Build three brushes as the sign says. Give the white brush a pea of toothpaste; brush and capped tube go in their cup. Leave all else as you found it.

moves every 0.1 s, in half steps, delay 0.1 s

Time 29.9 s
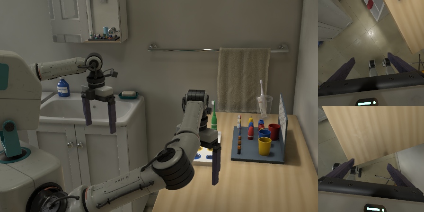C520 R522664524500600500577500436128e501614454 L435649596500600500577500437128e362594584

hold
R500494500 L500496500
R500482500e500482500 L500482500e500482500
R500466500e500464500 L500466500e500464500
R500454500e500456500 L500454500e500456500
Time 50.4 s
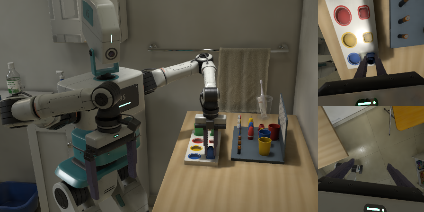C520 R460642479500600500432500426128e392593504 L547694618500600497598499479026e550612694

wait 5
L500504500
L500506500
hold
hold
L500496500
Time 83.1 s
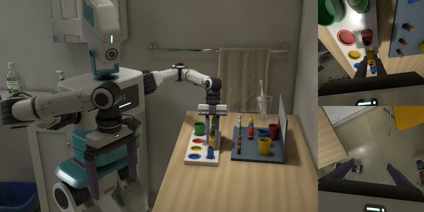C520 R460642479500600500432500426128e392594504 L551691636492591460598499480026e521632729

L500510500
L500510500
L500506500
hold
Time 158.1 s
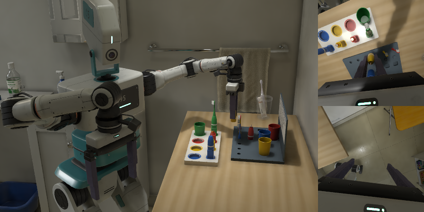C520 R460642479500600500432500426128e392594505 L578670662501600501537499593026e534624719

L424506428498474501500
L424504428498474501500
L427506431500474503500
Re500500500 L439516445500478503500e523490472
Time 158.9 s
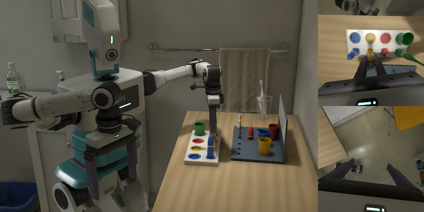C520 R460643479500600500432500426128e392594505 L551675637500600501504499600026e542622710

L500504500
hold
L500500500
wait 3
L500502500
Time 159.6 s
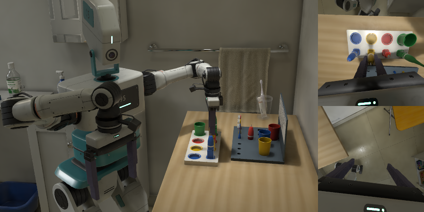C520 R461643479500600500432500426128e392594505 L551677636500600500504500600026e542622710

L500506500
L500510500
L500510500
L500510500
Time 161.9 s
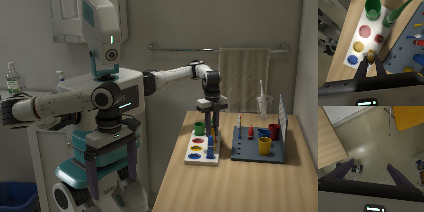C520 R460643479500600500432500426128e392594505 L551681636500600500594500534026e541624710

L500504500500532500500
L500504500500532500500
L500504500500534500500
L500504500500534500500
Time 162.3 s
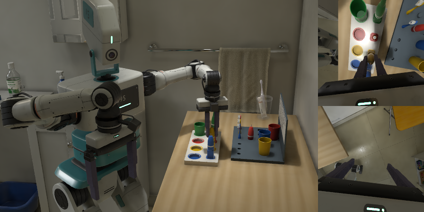C520 R460643479500600500432500426128e392594505 L551681636500600500600500508026e541624710

L500504500500532500500
L500502500500532500500
L500502500500534500500
L500504500500534500500
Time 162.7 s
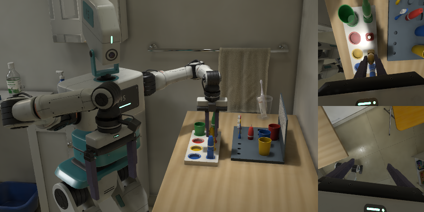C520 R460643479500600500432500426128e392594505 L551681636500600500598500482026e541624710

L500504500500538500500
L500504500500560500500
L500504500500586500500e498494501
L500504500500598500500
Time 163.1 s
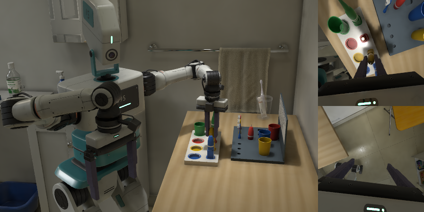C520 R460642479500600500432500426128e392594505 L551681636500600500586500449026e541624710

L500504500500600500500
L500504500500600500500
L500504500500602500500
L500504500500602500500
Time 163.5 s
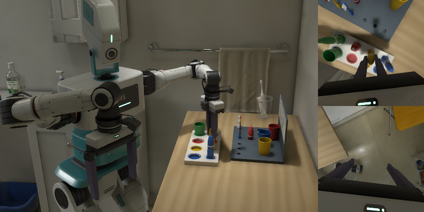C520 R460643479500600500432500426128e392593504 L551681636500600500528500404026e541623710

L500504500500600500500
L500504500500600500500
L500504500500602500500
L499504498500602500500
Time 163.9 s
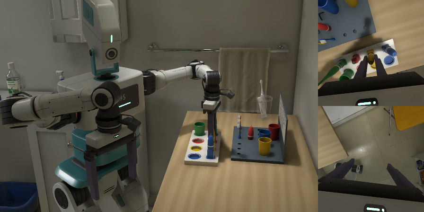C520 R460643479500600500432500426128e392593504 L551681636500600500453500412026e541624710

L499504498500594500510
L500504500500562500500
L500504500500526500500
L500502500500508500500
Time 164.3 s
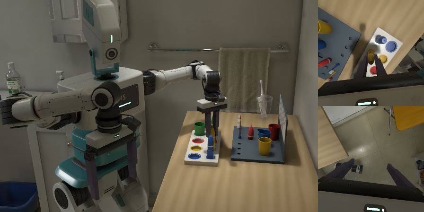C520 R460643479500600500432500426128e392593504 L551681636500600500409500458034e541624710

hold
hold
hold
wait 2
L500500500500456500500
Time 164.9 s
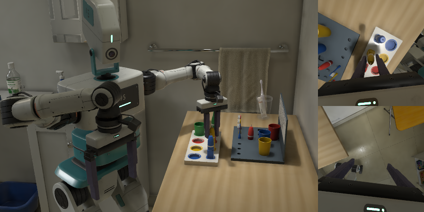C520 R461642479500600500432500426128e392593504 L551681636500600500408500462036e541624710

L500500500500410500500
L500500500500396500500
L500500500500396500500
L500500500500396500500
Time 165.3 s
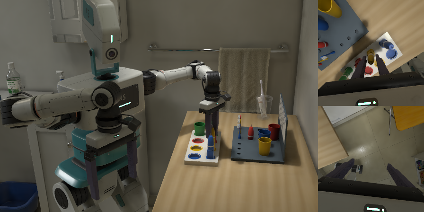C520 R461642479500600500432500426128e392593504 L551681636500600500440500420036e541624710

L500500500498396501500
L500500500498396501500
L500500500500396500500
L500500500500396500500
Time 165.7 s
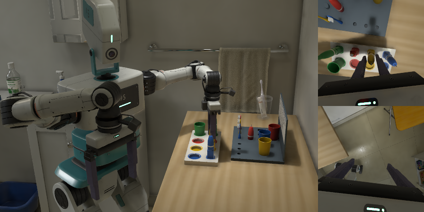C520 R461642479500600500432500426128e392593504 L551681636500600500515500401036e541625710

L500500500500396500500
L500500500500396500500
L500500500500396500500
L500500500500396500500e501494502
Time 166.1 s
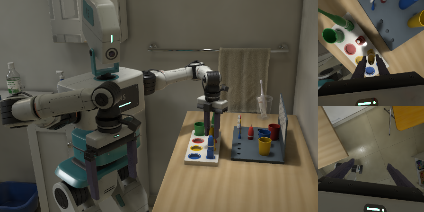C520 R461642479500600500432500426128e392593504 L551681636500600500581500442036e541625710

L500500500500396500500
L500500500500396500500
L500502500500396500500
L500500500500396500500
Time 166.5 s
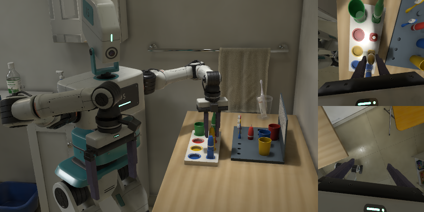C520 R461643479500600500432500426128e392593504 L551681636500600500598500518036e541624710

L499500498500398500500
L499500498500398500500
L500500500500396500500
L500500500500396500500
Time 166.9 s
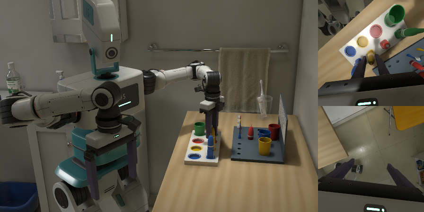C520 R460643479500600500432500426128e392593504 L551681636500600500557500582036e542625710

L500500500500396500500
L500500500500396500500
L500500500500396500500
Re501500502 L500500500500396500500e500492500
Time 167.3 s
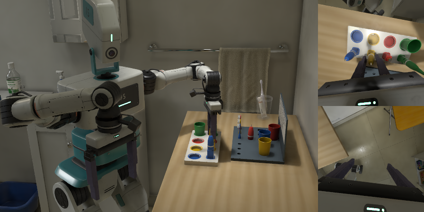C520 R461643479500600500432500426128e392593504 L551681636500600500480500598036e541625710

L500500500500396500500
L500498500500396500500
L498500501501402502487
L500502500500436500500
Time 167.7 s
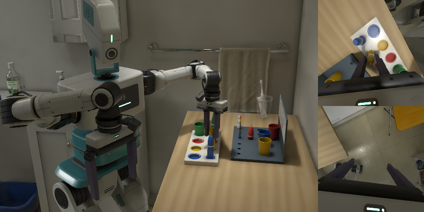C520 R460643479500600500432500426128e392593505 L551681636500600500416500554036e541624710

L500500500500474500500
L500500500500492500500
L500500500
hold
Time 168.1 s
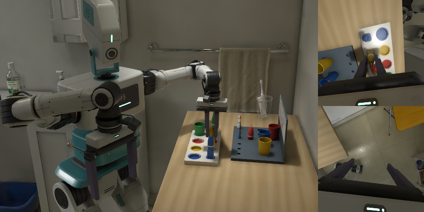C520 R461643479500600500432500426128e392593505 L551681636500600500404500526026e541624710

L500500500500502500495
hold
hold
L500500500500544500500
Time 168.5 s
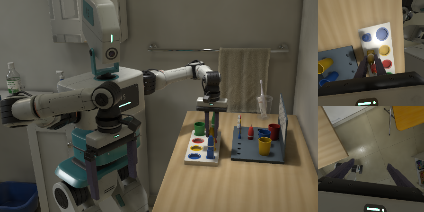C520 R461643479500600500432500426128e392593505 L551681636500600500404500527026e541624710

L500500500500588500500
L500500500500602500500
L500500500500604500500
L500500500500604500500
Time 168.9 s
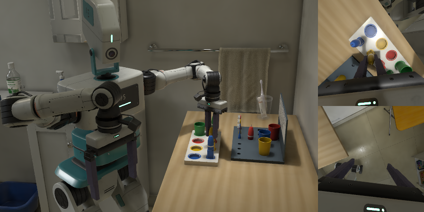C520 R461643479500600500432500426128e392593505 L551681636500600500438500578026e541624710

L500500500500604500500
L500500500500604500500
L500500500500604500500
L500500500500604500500
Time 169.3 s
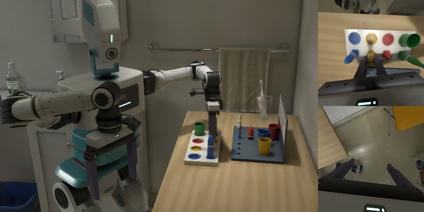C520 R461643479500600500432500426128e392593505 L551681636500600501513499599026e542625710

L499500498498604501500
Re498500501 L499500498498604501500e498492504
L499500498498604501500
L499500498497604500500
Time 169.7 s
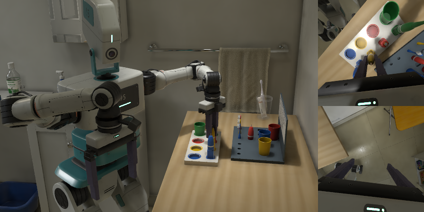C520 R461643479500600500432500426128e392593505 L551681636500600501580500560026e542624710

L500500500498604501500
L500500500500604500500
L500500500500604500500
L500500500500604500500
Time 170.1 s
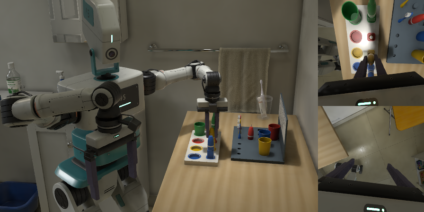C520 R461643479500600500432500426128e392593505 L551682636500600500599500485026e541624710

L500500500500604500500
L500500500500606500500
L499500498500606500500
L499500498500604500500
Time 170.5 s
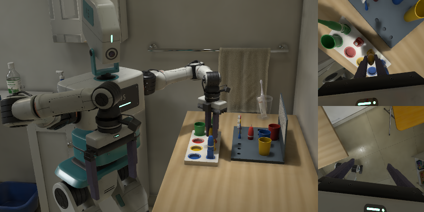C520 R461643479500600500432500426128e392593505 L551682636500600500558500418026e541625710

L500500500500604500500
L500500500500604500500
L500500500500604500500
L500500500500604500500e502494499
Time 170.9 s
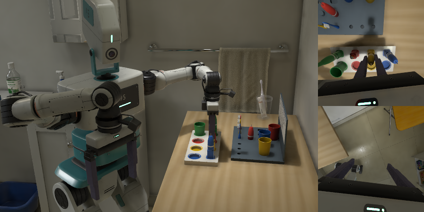C520 R461643479500600500432500426128e392593505 L551682636500600500482500402026e541625710

L500500500500604500500
L499500498500604500500
L499500498500598500510
L499500498500564500500
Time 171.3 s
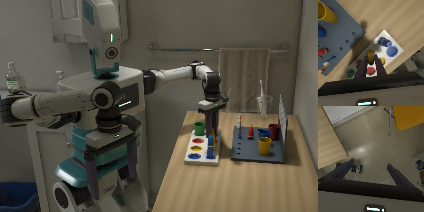C520 R461643479500600500432500426128e392592504 L551682636500600500417500444026e541624710

L500500500498526501500
L500500500498508501500
hold
hold
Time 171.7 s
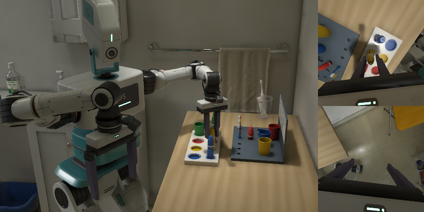C520 R460643479500600500432500426128e392592505 L551682636500600500407500462036e541625710

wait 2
L500500500500456500500
L500500500500410500500
L500500500500396500500
L500500500500396500500
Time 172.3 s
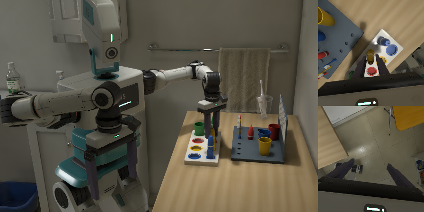C520 R461643479500600500432500426128e392592505 L551682636500600500425500434036e541625710

L500500500500396500500
L500500500500396500500
L500500500500396500500
L500500500500396500500
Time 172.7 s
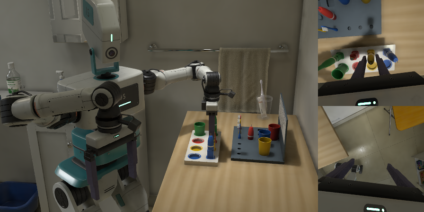C520 R461643479500600500432500426128e392592505 L551682636500600500495500400036e541625710

Re501500502 L500500500498396501500e498492501
L500500500498396501500
L500498500500396500500
L500500500500396500500
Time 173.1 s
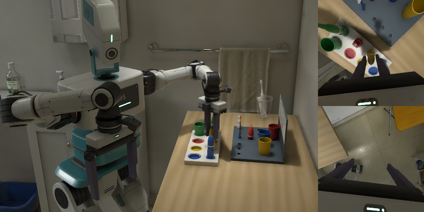C520 R460643479500600500432500426128e392592505 L551682636500600500568500427036e541624710

L500500500500396500500
L500500500500396500500
L500500500500396500500
L500500500500396500500
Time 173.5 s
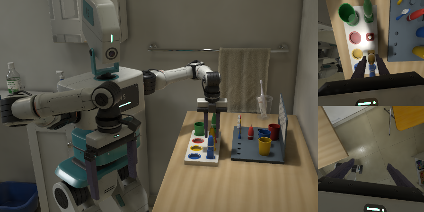C520 R461642479500600500432500426128e392592505 L551682636500600500600500497036e541624710

L500500500500396500500
L500500500500396500500
L500500500500396500500
L500500500500396500500
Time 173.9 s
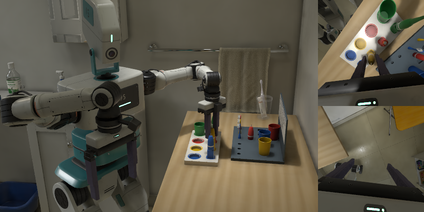C520 R461643479500600500432500426128e392592505 L551682636500600500572500570036e541625710

L500500500500396500500
L500500500500396500500
Re500502500 L500500500500396500500e498492501
L500500500500396500500
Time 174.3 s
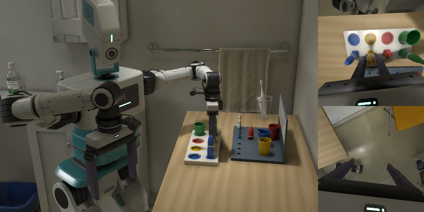C520 R461643479500600500432500426128e392592505 L551682636500600500500500600036e541625710

L500500500500396500500
L500502500500396500500
L500500500500396500500
L500500500500402500487
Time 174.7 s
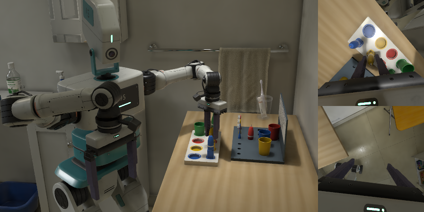C520 R461643479500600500432500426128e392593505 L551682636500600500428500570036e541624710

L500500500500436500500
L500500500500474500500
L500500500500492500500
L500500500501498502495
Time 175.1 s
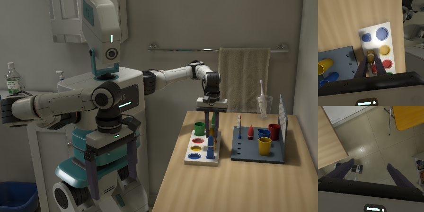C520 R461643479500600500432500426128e392593505 L551682636500600500404500527027e541624710

hold
L500500500500500500495
hold
hold
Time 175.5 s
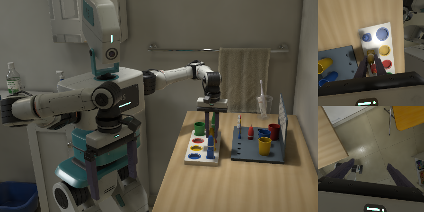C520 R461643479500600500432500426128e392593505 L551682636500600500403500526026e541624710

L500500500500546500500
L500500500500590500500
L500500500500602500500
L500500500500604500500
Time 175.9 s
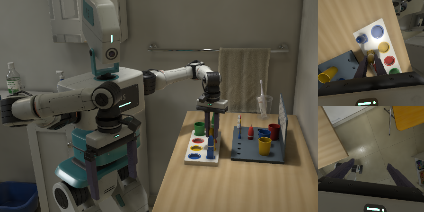C520 R461643479500600500432500426128e392593505 L551682636500600500418500557026e541624710

L500500500500604500500
L500500500500604500500
L500500500500604500500
L500500500500604500500
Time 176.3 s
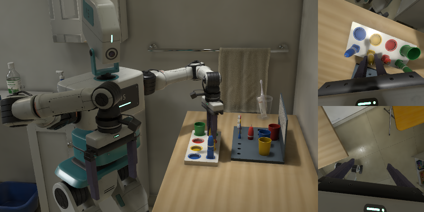C520 R461643479500600500432500426128e392593505 L551682636500600501483499598026e542625710

L500500500498604501500e500494503
Re500506497 L499500498498606501500
L499500498498606501500
L499500498500604500500
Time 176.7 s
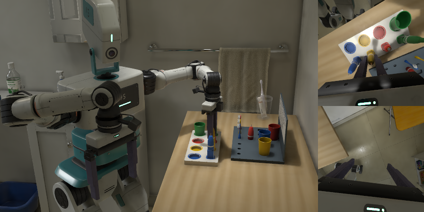C520 R461642479500600500432500426128e392593504 L551682637500600501559500581026e542625710

L499500498498604501500
L499500498498604501500
Re500500500 L499500498498604501500e498492504
L500500500498604501500
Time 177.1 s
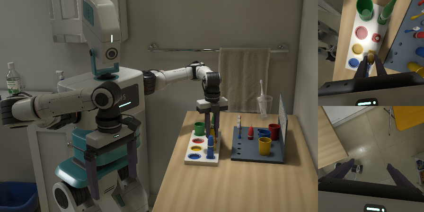C520 R461642479500600500432500426128e392593504 L551682636500600500599500514027e542625710

L498500501500604500500
L498500501500604500500
L500500500501604502500
L500500500501604502500
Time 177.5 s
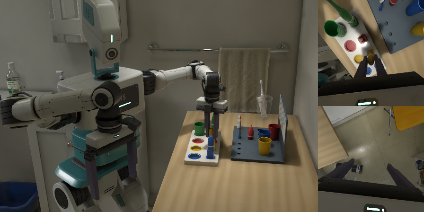C520 R461642479500600500432500426128e392593504 L551682636500600499579499439026e541624711

L500500500500606500500
L500500500500604500500
L500500500500604500500
L500500500500604500500
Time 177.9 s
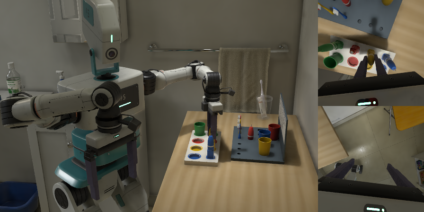C520 R461642479500600500432500426128e392593504 L551682636500600500512500401026e541625710

L500500500500604500500
L500500500500600500500
L500500500500576500500
L499500498499548498500
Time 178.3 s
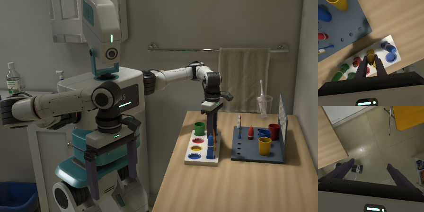C520 R461643479500600500432500426128e392593504 L551682636500600500438500421026e541625710

L499500498499536498500
L500500500500534500500
L500500500498534501500
L500500500498532501510
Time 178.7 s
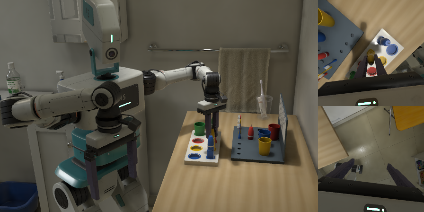C520 R461643479500600500432500426128e392593504 L551682636500600500416500446026e541625710

L499500498500524500500
L499500498500514500500
hold
hold
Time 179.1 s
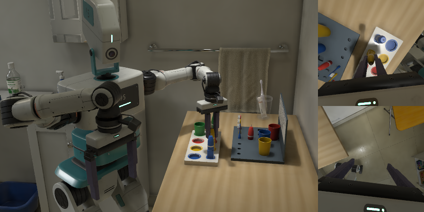C520 R461643479500600500432500426128e392593504 L551682636500600500407500462035e541625710

hold
hold
hold
L500500500500454500500e502494499
L500500500500410500500
